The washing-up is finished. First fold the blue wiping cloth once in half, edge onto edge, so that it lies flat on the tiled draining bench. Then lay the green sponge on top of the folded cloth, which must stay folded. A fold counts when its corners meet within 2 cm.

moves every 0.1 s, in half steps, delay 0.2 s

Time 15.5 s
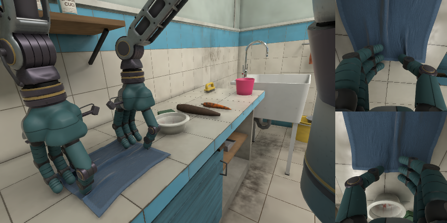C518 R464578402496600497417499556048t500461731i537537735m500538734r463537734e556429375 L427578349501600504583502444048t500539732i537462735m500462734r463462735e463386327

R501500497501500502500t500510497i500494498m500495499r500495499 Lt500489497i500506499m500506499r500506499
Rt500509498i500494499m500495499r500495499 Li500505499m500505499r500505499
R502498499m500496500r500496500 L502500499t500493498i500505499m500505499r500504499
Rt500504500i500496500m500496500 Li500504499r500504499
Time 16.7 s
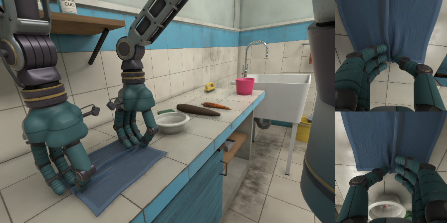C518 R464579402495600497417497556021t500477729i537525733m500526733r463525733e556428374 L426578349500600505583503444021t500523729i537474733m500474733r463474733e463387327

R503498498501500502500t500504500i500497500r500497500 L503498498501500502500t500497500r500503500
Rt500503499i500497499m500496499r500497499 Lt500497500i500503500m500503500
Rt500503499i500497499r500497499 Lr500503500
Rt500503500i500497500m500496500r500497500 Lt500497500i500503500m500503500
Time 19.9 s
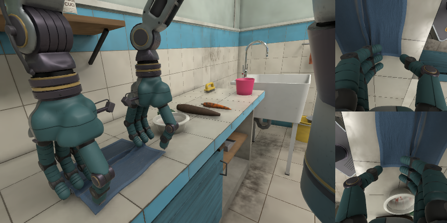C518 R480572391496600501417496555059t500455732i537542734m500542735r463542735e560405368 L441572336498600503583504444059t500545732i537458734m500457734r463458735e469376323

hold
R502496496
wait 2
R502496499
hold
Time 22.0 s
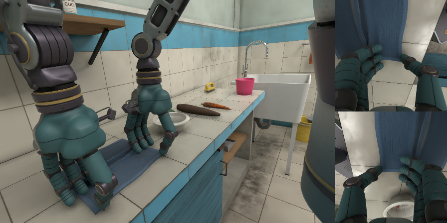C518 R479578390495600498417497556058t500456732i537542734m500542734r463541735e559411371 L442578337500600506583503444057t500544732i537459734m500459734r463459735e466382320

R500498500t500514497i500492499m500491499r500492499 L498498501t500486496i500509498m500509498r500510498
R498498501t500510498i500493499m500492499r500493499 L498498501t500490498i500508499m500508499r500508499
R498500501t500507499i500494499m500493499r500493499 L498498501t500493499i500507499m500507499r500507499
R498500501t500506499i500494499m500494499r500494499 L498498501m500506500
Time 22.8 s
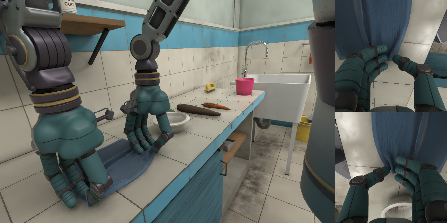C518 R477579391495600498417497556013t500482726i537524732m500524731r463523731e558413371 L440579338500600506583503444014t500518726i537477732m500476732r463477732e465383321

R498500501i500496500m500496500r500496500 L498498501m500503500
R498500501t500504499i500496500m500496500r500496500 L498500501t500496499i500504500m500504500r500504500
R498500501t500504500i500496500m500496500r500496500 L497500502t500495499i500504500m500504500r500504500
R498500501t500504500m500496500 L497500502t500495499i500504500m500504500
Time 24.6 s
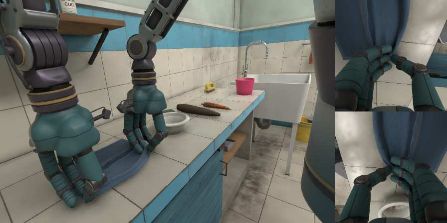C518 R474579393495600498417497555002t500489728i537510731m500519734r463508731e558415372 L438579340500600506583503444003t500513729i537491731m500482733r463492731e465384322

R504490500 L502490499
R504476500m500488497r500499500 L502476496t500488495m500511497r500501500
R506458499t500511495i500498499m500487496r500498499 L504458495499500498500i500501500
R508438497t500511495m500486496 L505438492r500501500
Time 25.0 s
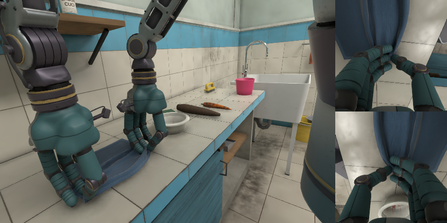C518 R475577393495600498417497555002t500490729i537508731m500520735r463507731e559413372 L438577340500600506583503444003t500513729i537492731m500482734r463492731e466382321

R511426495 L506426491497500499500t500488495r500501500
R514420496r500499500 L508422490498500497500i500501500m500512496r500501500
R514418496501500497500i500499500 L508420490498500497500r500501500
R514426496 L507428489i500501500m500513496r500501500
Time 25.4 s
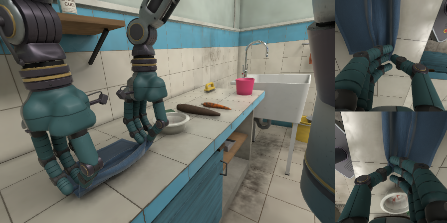C518 R476566392494600498417496556001t500490729i537507731m500519735r463506730e561405371 L438566339500600505583502444002t500512729i537493731m500481734r463493731e471374320

R510436494 L510438489i500501500r500501500
R510454496t500512494i500499500r500499500 L509454492t500488494
R507468496m500486495 L505468497499500498500r500501500
R505480497 L503482498t500487494i500501500
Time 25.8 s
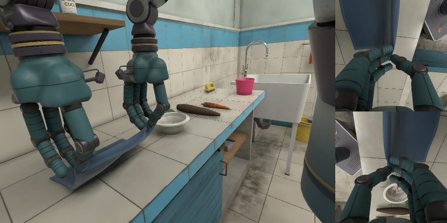C518 R478552392494600499417496556001t500490729i537507731m500519735r463505731e565394370 L440552337501600504583501444002t500512729i537494731m500481735r463494731e480363318

Ri500499500 Lm500514496
hold
hold
Li500501500r500501500
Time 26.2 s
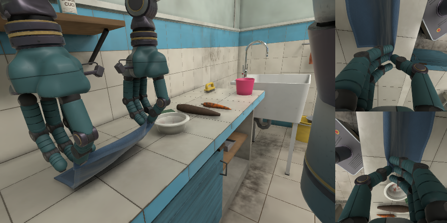C518 R478549391495600498417497556001t500490729i537506731m500519735r463505731e567391369 L440549337502600503583500444002t500512729i537494731m500481735r463495731e483360318

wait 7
L502494496
R503486498 L502484496
R505472497 L503472498
R507450496 L505452497
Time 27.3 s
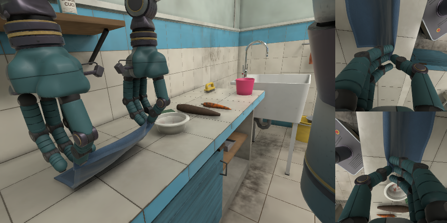C518 R478549391495600498417497556001t500490729i537506731m500519735r463504731e567391369 L440549337502600503583500444002t500512729i537495731m500481735r463496731e483360318

R508434495 L510434494
R510414494 L511416491
R514404491500500500500 L512404490501500497500
R514398491 L512400490
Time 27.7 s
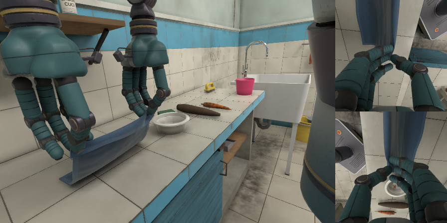C518 R479540391495600498417497556001t500490729i537506731m500519735r463504731e569385368 L441539336501600503583501444002t500512729i537495731m500481735r463496731e489354317

R514404491 L511404491502500499500
R503412498500500500500 L505416497503500501500
R495426503 L495426503503500501500
R482450513500500500500 L480450513503500501500
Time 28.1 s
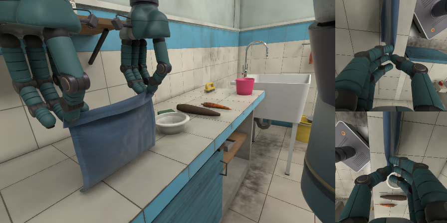C518 R481518390493600499417495556001t500490729i537506731m500519735r463504731e579371365 L443518335500600504583502444002t500512729i537495731m500481735r463496731e508341316

R471476521503500501500 L468476520503500501500
R462508526504500502500 L461508524503500501500
R458530527502500503500 L458530527502500503500
R459548528503500505500 L458546527503500505500
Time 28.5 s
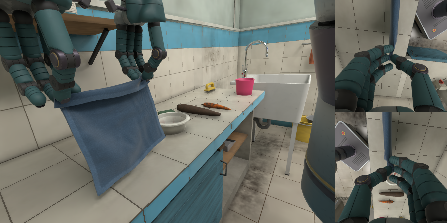C518 R477512393493600500417494555001t500490729i537506731m500519735r463504731e579371365 L438512338499600506583504445002t500512729i537495731m500481735r463496731e511339316

R458556531504500507500 L457552529504500507500e434544497
R456560532505500508500 L457558529505500508500
R454562531505500508500 L455562530505500508500
R452566533506500510500 L454564531506500510500
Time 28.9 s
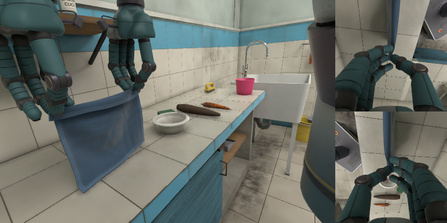C518 R466524400490600501417491555001t500490729i537506731m500519735r463504731e570384369 L428524345497600508583507445002t500512729i537495731m500481735r463496731e497348316

R452568533507500512500 L454564531506500510500
R456568532507500512500 L454564529506500510500t500487494
R455566530507500512500 L455564530506500510500
R455564530506500510500 L455562530505500511500m500515495
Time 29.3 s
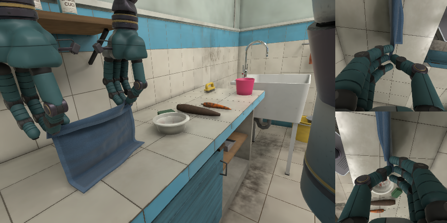C518 R457536406486599504418486555001t500490729i537506731m500519735r463504731e565395371 L419536351493599511583512445002t500512729i537495731m500481735r463496731e487356317

R454562529506500510500 L457560529505500511500
R457554529506500510500t500512495 L457552529505500511500t500487494
R460548527506500510500m500485495 L459544526505500508500
R472542520i500499500 L471538518504500507500
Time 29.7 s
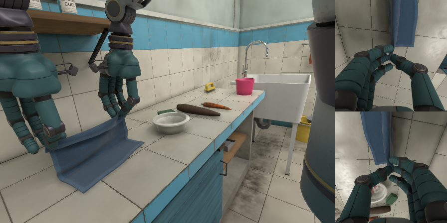C518 R448549412482598507418481555001t500490729i537506731m500519735r463504731e560411373 L409549357488598514582518445002t500511729i537495731m500481735r463496731e476367320

R486542509 L488538507i500501500
R510540494501500502500t500512494i500498499r500499500 L510536494499500503500
R529536482500500500500m500484495 L527534483497500499500r500501500
R536528475496500498500 L536526475495500496500
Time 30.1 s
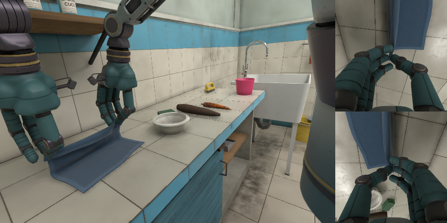C518 R442558416479597509419478554001t500491729i537506731m500520736r463504731e557425374 L404559361486598516581521446002t500511729i537495731m500481735r463496731e470376321

R534518476494500494500 L533520474496498493500t500487494
R528512480495500492500 L526512481496498493500
R520508487496500493500 L518506487496500493500
L510500494
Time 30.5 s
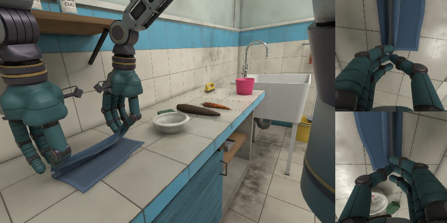C518 R449564412482598507419481555001t500490729i537506731m500520736r463504731e557423374 L410564356489599513582516446002t500511729i537496731m500481735r463497731e468379323

hold
hold
R503496498
hold
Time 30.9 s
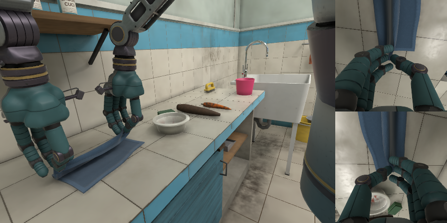C518 R450565411484599505418484555001t500490729i537505731m500520736r463504731e557424374 L412566355491599512582514445002t500511729i537496731m500481735r463497731e467380323

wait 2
R498492504501500502500 L500494500
R490490511502500503500 L496490505501500502500
R479484523504498507500 L491484513502498503500
R468482532507498507500 L487478520501498506500
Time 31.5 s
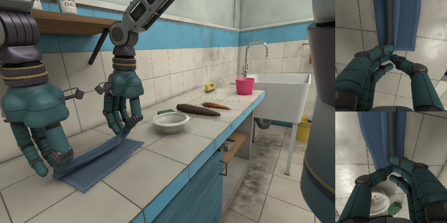C518 R449565411484598505418483555001t500490729i537505731m500520736r463504731e557424374 L412565356491599512582514445002t500511729i537496731m500481735r463497731e467380324

R459476540510496512500 L484474527501498506500
R455474545510496515500 L481474531503498505500
R457476544511498517500 L479476530503496505500m500516495
R462482538510498515500i500499500 L481482526
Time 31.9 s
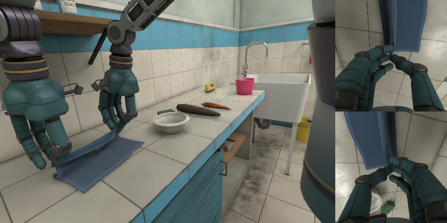C518 R440561420476597510418475552001t500490729i537505731m500520736r463504731e557429376 L408561361487598513583518447002t500511729i537496731m500481735r463497731e469377326

R477494524507496512500 L492494517502498503500
R500508512 L507508503501496502500t500486494
R525520491501498497500 L526520488497496499500
R543524475495498489500 L540526477494498494500
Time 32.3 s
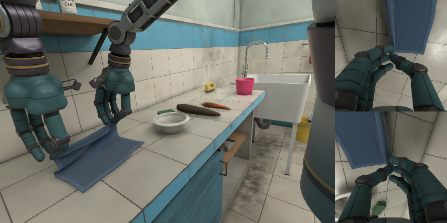C518 R435561426470594513419467549001t500491729i537505731m500520736r463504731e557432377 L405560365485598514584520449002t500511730i537496731m500481736r463497731e469377329

R556524465492498484500 L550528466492498491500i500502500r500501500
R559524463491500482500 L554526462489498486500
R560522460489500479500 L557522459487500482500i500502499
R558522461488500477500 L555520463486500481500t500486493m500517494
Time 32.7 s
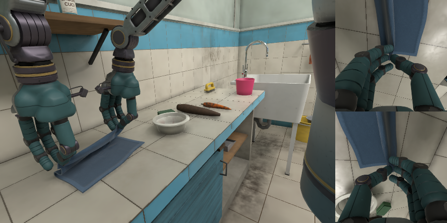C518 R445567420478597509416477550001t500490729i537505731m500520736r463504731e557430377 L414567360491599509585512450002t500511730i537496732m500481736r463497731e468379332

R550524466489500479500 L545524467488500484500
R538528474493500481500t500513494 L534526476490500488500m500517495
R524528485494500487500 L521526484e479536508
R512524493i500499500 L510522494e482532504
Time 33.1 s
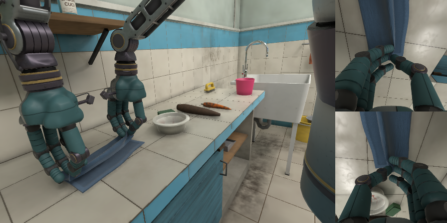C518 R453571414490599503414490551001t500490729i537505731m500520736r463503731e557433377 L423571354501600502586500449002t500511730i537497731m500481736r463497731e467382335

R506516499m500484494 L504516495
R506510499r500499500 L502508499t500485493
R504500500 L502502499
hold
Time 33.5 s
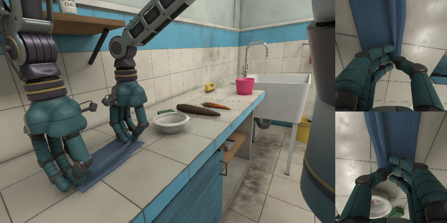C518 R455577413495600501414495551001t500491729i537505731m500520736r463503731e556441377 L425576353503600500586497449002t500511730i537497731m500481736r463498731e465386336

Lr500501500
Ri500498499
L502498499499500498500m500517494
hold
hold
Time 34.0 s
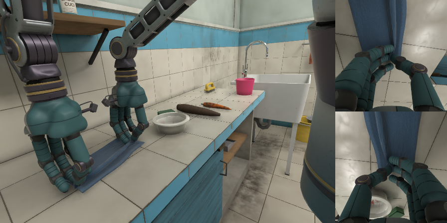C518 R455577413494600501414495551001t500491729i537505731m500520736r463503730e556442377 L425577353503600500586497449002t500511730i537497731m500481736r463498731e464387336

hold
R503484498 L502486496501500502500
R503474498503502501500 L501474497502500503500
R502468499 L499470498502500503500
R502474499502500503500 L498474501502500503500
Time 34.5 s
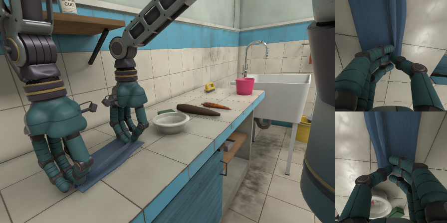C518 R455576413494600501414494551001t500491729i537505731m500520736r463503730e556440376 L425576353503600500586497449002t500511730i537497731m500481736r463498731e465385335

R499488503i500499500 L497488502
R496498505502500503500 L495500503501500502500
R493508504 L492510503502500503500
R492512503502500503500m500483494 L490512504
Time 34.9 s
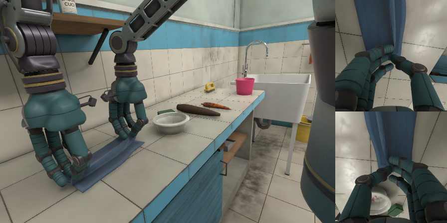C518 R455572413492600503415492551001t500491729i537505731m500520736r463503730e556436377 L424572353501600501586500449002t500511730i537497731m500481736r463498731e466382335

R493512504 L490512504502500503500
R494510506502500503500 L492508505502500503500
R496506505502500503500 L495506503502500503500
R497500502503500505500 L494502501502500503500
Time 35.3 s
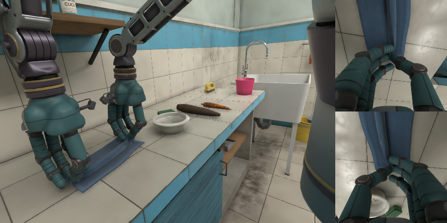C518 R452575415491600503415491551001t500491729i537505731m500520736r463503730e556442376 L422575354499600502586502449002t500511730i537497731m500481736r463498731e465386335

hold
hold
R504496500
hold
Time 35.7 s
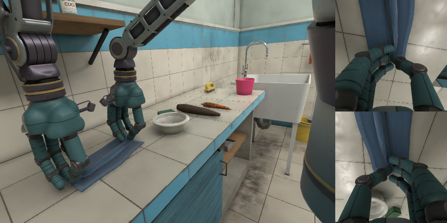C518 R451576415489599505415488551001t500491729i537505731m500520736r463503730e556441376 L421576355498600503586503449002t500511730i537497731m500481736r463498731e464386335

hold
R500494500t500511495i500501500m500485495r500501501 L497496502503500501500t500487494i500499501m500516495r500498500
R495492503503500501500t500501498i500506501m500491496r500508502 L492494505507502500500t500497497i500493502m500509496r500492501
R493492504504500502500t500491502i500513503m500498498r500514504 L487494506509502499500t500507501i500486504m500502498r500485504
R490492504503498505500t500487502i500514503m500500498r500516503 L485494507511502498500t500511501i500485503m500499498r500484503
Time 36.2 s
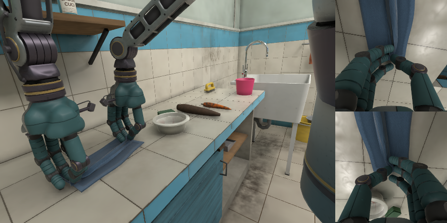C518 R451576416489599505415488551001t500490729i537505731m500520736r463503731e556442376 L420576356498600505586504449002t500511730i537496731m500481736r463498731e464387332

R492492503t500487503i500511503r500511502 L486496509511500498500t500511502i500489502
R495492503502500503500t500489502i500505501 L488496507509500499500t500510502r500494501
R498494501 Lt500504501
Rt500499500
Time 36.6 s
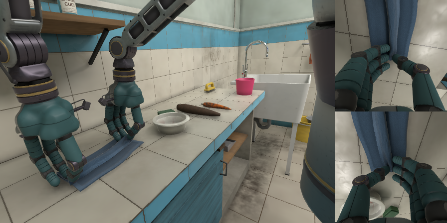C518 R448576417487599506415486550011t500480731i537518734m500519734r463518734e556442376 L417576357499600510586506449011t500520731i537482734m500481734r463482734e462388326

Rt500502500 Lt500499500
Rt500503500 L502496499
Rt500503500
Lt500499500
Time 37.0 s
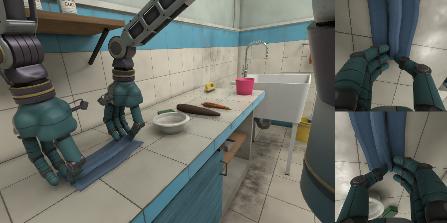C518 R448575417486599507415485551015t500476732i537520735m500520734r463520735e556442376 L416576358499599512586507449015t500524732i537480734m500480734r463480735e462389324

Rt500502500 Lt500499500
R505496497
Lt500499500
hold
hold
